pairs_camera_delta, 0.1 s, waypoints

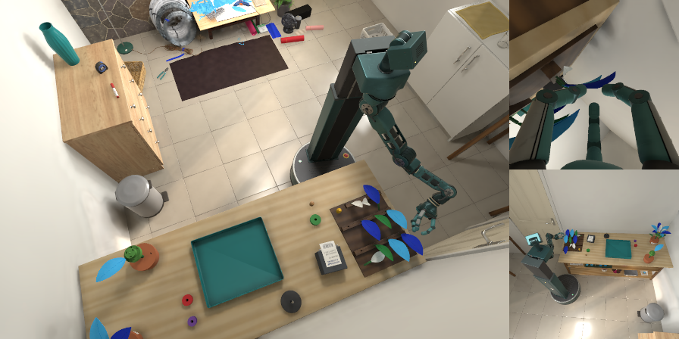R 826 304 1370, -53 81 -24, 25 -12 -96, 28, tips 0 -23 153, 20 11 153, -19 11 152. Base. Camera 1478, -1 -40 -92

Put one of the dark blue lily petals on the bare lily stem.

position x=-1 y=+1 z=-1 rotation rx=+0.2 ry=+0.1 rz=-0.2 grip=-3 thumb thumb_x=+0 thumb_y=+3 thumb_z=+0 index index_x=-3 index_y=-2 index_z=+0 middle middle_x=+2 middle_y=-1 middle_z=+0
